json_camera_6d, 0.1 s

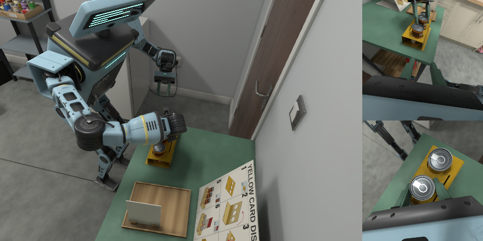R -86 74 1070, -33 28 90, 84 -35 42, 54. L -97 -141 1232, -9 97 -21, -99 -10 -3, 40. Base. Camera 1723, 8 -70 -71
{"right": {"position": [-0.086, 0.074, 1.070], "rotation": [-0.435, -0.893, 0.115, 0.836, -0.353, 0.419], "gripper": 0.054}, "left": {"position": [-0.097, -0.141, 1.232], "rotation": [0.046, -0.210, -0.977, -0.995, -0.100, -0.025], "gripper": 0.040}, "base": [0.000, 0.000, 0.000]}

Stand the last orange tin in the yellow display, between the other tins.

{"right": {"position": [-0.087, 0.082, 1.078], "rotation": [-0.436, -0.893, 0.116, 0.837, -0.354, 0.418], "gripper": 0.064}, "left": {"position": [-0.097, -0.141, 1.232], "rotation": [0.045, -0.210, -0.977, -0.995, -0.100, -0.025], "gripper": 0.040}, "base": [0.000, 0.000, 0.000]}
